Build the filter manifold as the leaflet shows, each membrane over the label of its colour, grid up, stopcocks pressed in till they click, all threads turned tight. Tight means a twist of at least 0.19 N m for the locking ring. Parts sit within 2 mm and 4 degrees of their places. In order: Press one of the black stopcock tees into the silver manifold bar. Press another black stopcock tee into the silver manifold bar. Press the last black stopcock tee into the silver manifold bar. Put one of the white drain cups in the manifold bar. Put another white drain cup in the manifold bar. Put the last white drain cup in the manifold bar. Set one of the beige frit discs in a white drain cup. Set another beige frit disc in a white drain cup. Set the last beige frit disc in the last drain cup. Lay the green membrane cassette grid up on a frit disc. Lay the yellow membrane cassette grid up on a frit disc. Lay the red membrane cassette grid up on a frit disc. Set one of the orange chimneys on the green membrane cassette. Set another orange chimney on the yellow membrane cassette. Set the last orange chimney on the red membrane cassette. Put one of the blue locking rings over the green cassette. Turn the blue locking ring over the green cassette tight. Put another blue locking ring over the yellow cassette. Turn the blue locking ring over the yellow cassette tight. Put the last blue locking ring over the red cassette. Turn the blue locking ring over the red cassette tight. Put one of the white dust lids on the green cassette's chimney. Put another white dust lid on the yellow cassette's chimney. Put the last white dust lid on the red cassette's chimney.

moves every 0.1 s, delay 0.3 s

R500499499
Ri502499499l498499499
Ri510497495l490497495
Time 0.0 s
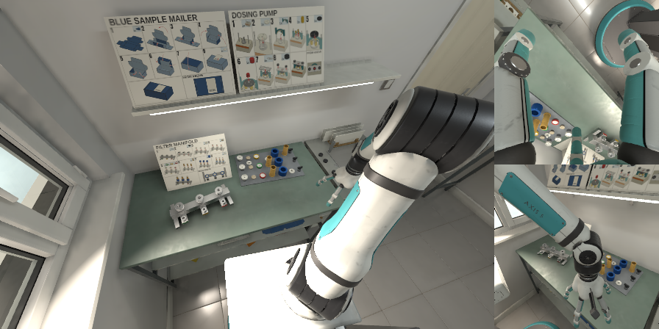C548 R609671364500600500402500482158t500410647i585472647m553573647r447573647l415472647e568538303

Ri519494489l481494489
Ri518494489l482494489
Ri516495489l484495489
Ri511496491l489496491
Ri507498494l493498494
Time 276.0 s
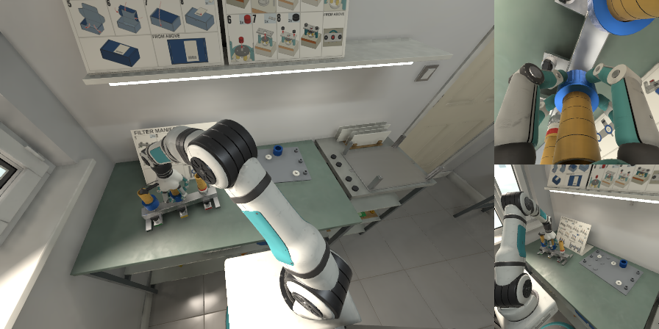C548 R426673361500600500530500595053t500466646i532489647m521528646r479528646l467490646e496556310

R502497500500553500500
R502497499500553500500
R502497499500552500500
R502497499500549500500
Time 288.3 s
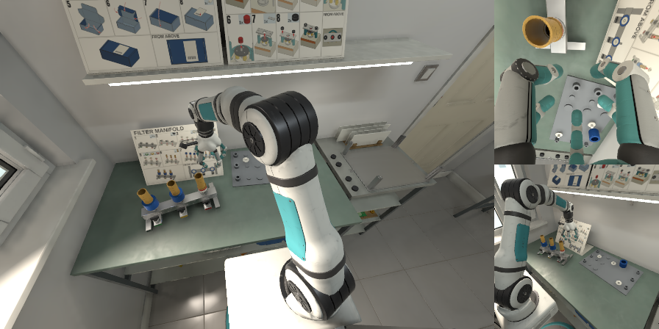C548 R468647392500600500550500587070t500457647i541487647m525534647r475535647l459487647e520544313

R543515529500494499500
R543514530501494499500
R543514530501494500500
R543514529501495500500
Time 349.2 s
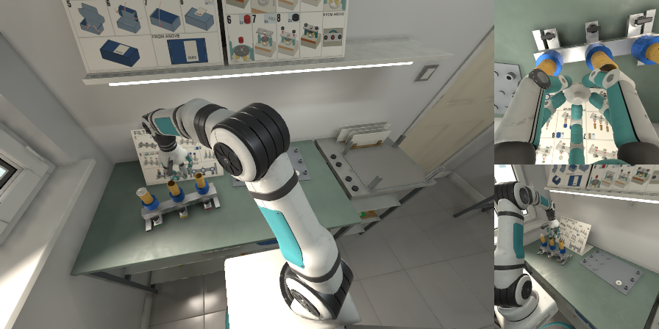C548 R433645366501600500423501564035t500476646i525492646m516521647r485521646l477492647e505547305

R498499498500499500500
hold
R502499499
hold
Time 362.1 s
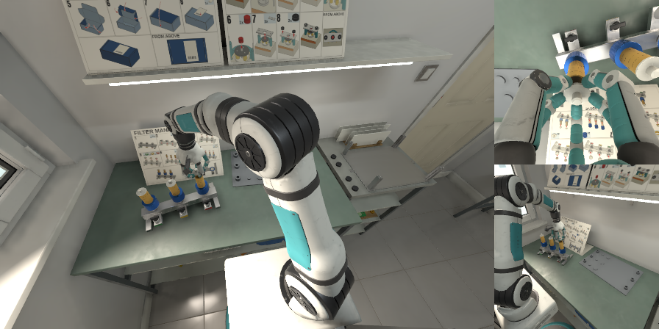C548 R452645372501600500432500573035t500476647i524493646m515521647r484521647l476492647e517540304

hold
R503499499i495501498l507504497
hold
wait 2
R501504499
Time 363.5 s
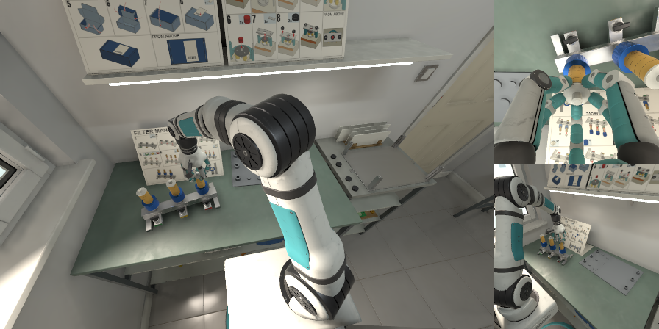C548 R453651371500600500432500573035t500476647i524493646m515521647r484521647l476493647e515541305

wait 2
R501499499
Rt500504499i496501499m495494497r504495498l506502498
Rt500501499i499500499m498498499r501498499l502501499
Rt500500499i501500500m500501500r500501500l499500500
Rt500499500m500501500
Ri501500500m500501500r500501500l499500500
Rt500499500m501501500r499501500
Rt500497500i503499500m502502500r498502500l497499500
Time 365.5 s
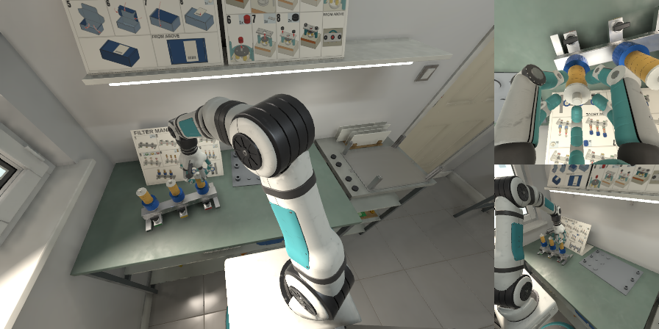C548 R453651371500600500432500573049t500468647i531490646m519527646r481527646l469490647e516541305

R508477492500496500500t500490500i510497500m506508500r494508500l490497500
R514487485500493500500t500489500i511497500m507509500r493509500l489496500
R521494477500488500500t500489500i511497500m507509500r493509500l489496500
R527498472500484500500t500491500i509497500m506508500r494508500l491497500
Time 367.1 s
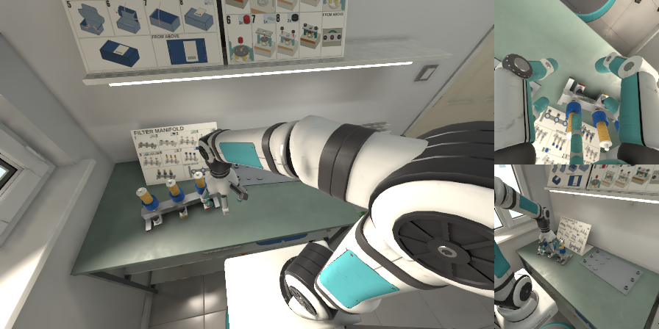C548 R487638335499600501401499511089t500447646i550484647m531542647r469543646l450484647e549529269

hold
hold
hold
hold
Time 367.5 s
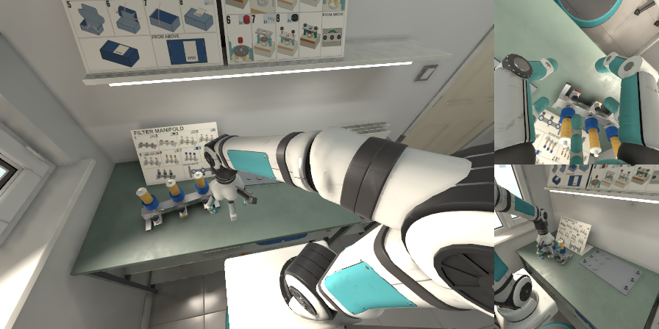C548 R490639331500600500400500503089t500447646i550484647m531543647r469543646l450484647e553529265

R501499501
hold
hold
hold
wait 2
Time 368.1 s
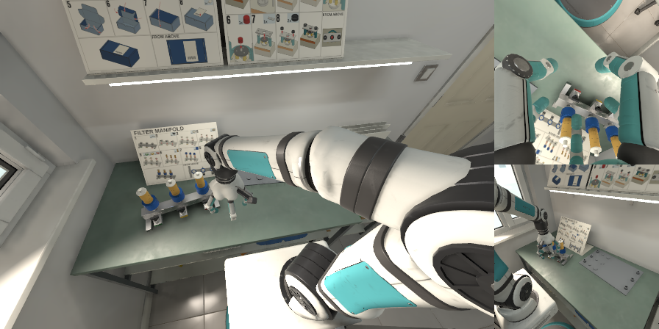C548 R490639332500600500400500503089t500447646i550484647m531543647r469543646l450484647e552529266

hold
hold
hold
hold
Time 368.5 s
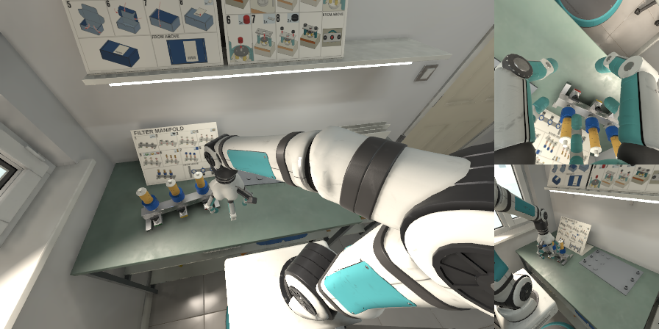C548 R490639332500600500400500503089t500447646i550484647m531543647r469543646l450484647e552529266

hold
hold
hold
hold
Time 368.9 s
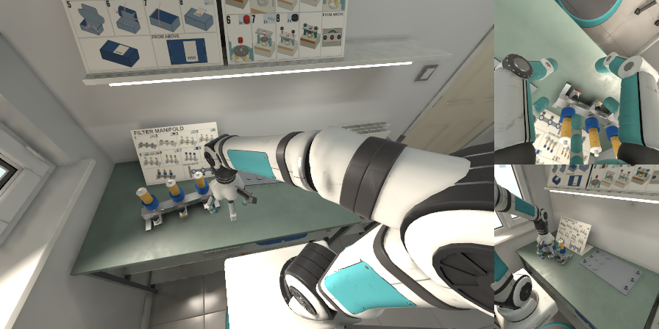C548 R490639332500600500400500503089t500447646i550484647m531543647r469543646l450484647e552529266

done
